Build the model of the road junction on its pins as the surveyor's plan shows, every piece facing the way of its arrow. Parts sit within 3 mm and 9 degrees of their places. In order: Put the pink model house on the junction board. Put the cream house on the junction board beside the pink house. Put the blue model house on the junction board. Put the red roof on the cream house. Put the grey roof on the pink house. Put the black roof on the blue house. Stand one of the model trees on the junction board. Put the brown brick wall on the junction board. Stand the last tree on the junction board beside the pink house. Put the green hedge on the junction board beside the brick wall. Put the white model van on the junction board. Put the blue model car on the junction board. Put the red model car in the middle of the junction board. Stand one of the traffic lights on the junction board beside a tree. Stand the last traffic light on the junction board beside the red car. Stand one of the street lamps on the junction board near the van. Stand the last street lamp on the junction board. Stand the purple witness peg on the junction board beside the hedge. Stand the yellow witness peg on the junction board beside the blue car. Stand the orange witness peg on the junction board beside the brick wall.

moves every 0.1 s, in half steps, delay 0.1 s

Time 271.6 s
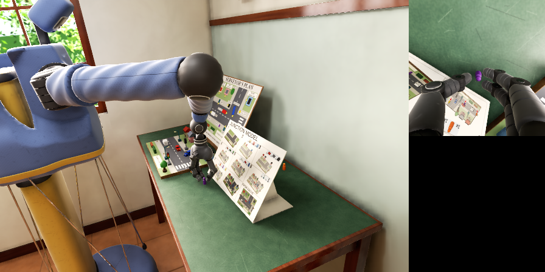C524 R482674504500600500418500557022t500477677i515522678m485522678e490537410

R498512502
R496502499
hold
Rt500504500i500495500m500495500
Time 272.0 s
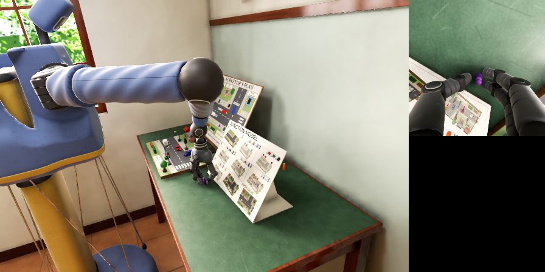C524 R482677504501600501418500557022t500477677i515522678m485522678e490540410

Rt500505500i500494500
Rt500505500i500494500m500494500
Rt500505500i500494500m500494500
Rt500505500i500494500m500494500
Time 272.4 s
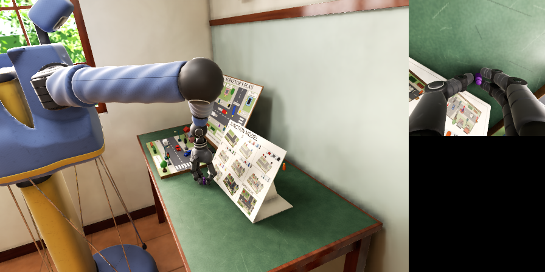C524 R482677504501600501418500557011t500482677i515516678m485516678e490540410

Rt500505500i500494500m500494500
Rt500505500i500494500m500494500
Rt500501499i500498499m500499499
Rt500504498i500497498m500497498
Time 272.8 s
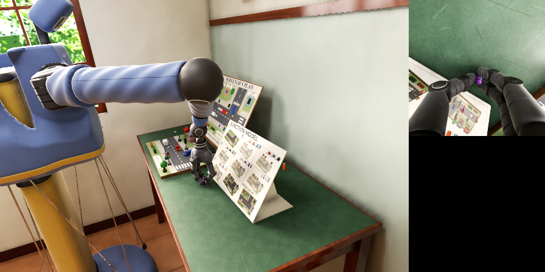C524 R482677504501600501418500557002t500486677i515511679m485511679e490540410

Rt500505498i500496498m500497498
Rt500505498m500496498
hold
Ri500497499
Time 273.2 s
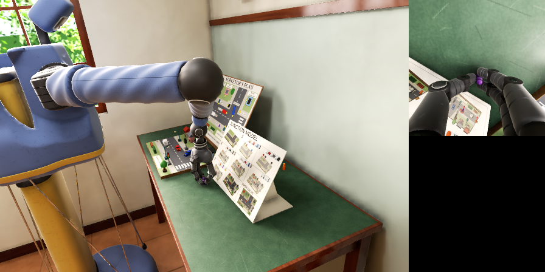C524 R482677504501600501418500557000t500487676i515509678m485511678e490540410

Rm500496499
hold
R498494502
R498482502e498490500
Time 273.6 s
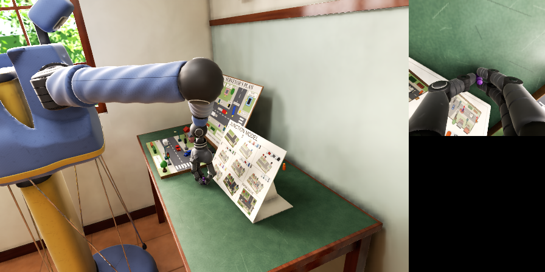C524 R482677504501600501418500557000t500487676i515509678m485510678e490540410

R495466505e497478495
R487448516500494500500e499470504
R478434530500488500500
R461432553500482502500
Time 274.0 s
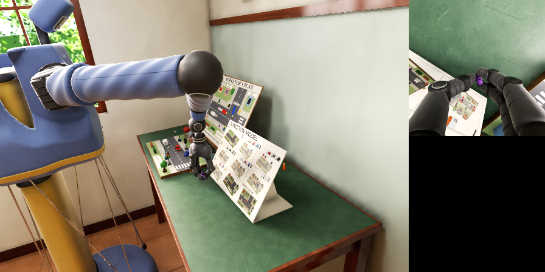C524 R481669506501600501416500555000t500487676i515509678m485510678e490535410

R448436575500474502500
R435446593498468502500e533466600
R431454602498466502500e534466617
R426460606499464504500e528470624
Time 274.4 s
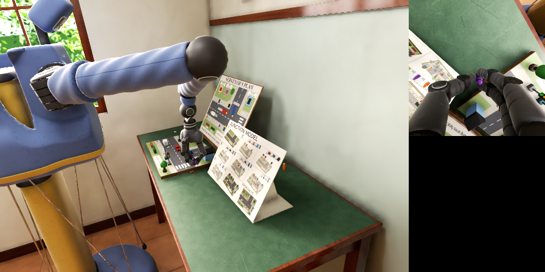C524 R469657522500600501407500537000t500487676i515509678m485510678e495528425

R426464604499462504500e522476625
R426468604500462502500e517480630
R424472605502462502500e508482632
R424474607502462502500
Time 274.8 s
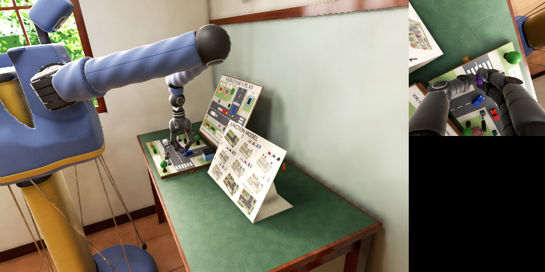C524 R455650544499600500401499511000t500487676i515509678m485510678e500521454

R424476607500462502500
R424482607500460502500e490492633
R424492607500460502500e484496631
R428506598502460502500e477508624
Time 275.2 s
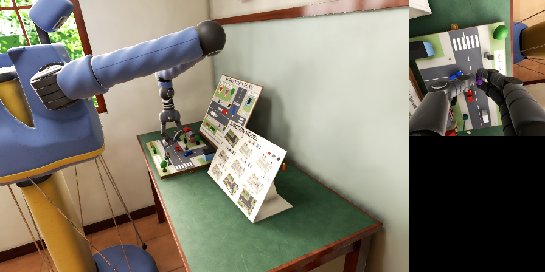C524 R437646570497600499402497479000t500487676i515509678m485510678e498517493

R434522585502460502500e479520608
R442542566502462502500
R451558549502466500500
R463568531502472500500
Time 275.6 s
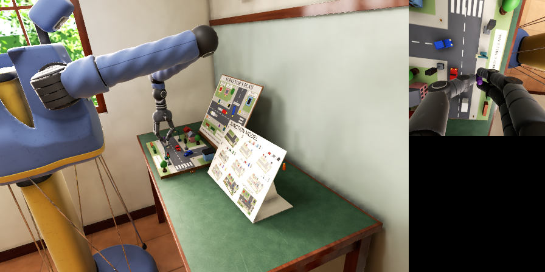C524 R426653583497600498411496455000t500487676i515509678m485510678e494521511

R472570519502476500500
R482556511502482500500
R489536506502490498500e497528514
R493518503502496498500e499508506
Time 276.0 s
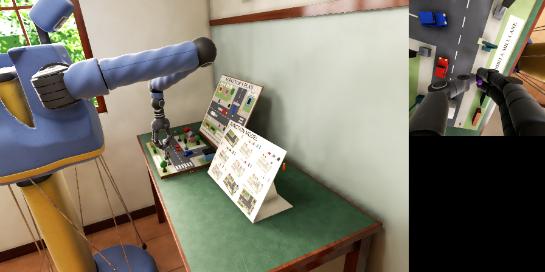C524 R422666587497600498419496442000t500487676i515509678m485510678e492532521

Re500500500
R498498500
hold
hold
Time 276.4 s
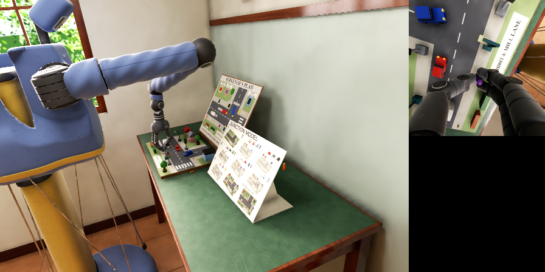C524 R421668587497600498419497441000t500487676i515509678m485510678e491533523

hold
hold
hold
R498500500
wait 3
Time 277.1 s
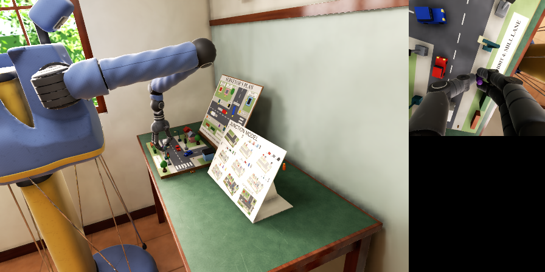C524 R421668587497600498419497441000t500487676i515509678m485510678e491533522

R498500502
R498504502500500502500
R500508500
R500510500498500502500
R500510500
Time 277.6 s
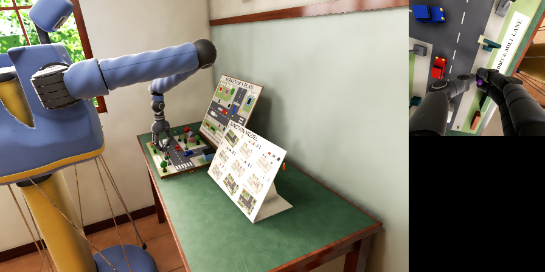C524 R421669587496600498419496441000t500487676i515509678m485510678e492534522

R498508502
R498506502
R498506502
R498506500
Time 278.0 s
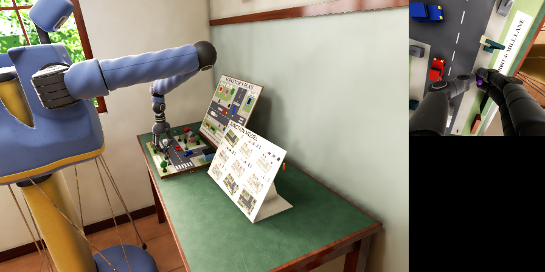C524 R422671587496600497419495441000t500487676i515509678m485510678e492536522

R498506500
R498506502
R498506502
R496506501
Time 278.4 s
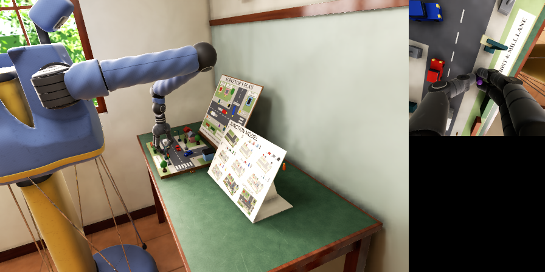C524 R422673587496600497419495441000t500487676i515509678m485510678e492537522

R498498502
hold
hold
hold
